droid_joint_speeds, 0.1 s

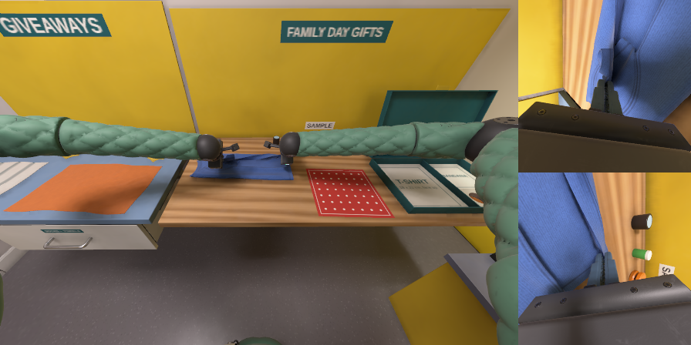R joints 92 42 -104 115 39 -70 -3, 825 -117 31, 71 -1 -71, 71 0 71, 4. L joints 99 48 -111 123 40 -68 0, 780 170 46, 71 0 -71, -71 0 -71, 4. Torso joints 535. Base. Head 0 40. Camera 148 0 503, 76 0 -65, 0 -100 0

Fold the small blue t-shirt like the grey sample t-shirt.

[-0.06, 0.01, -0.02, 0.05, -0.26, -0.03, 0.11, 0.98, -0.09, 0.01, -0.02, 0.03, -0.25, -0.01, 0.13, 0.95, 0.002, 0.000, 0.000, 0.00, 0.00, 0.00]
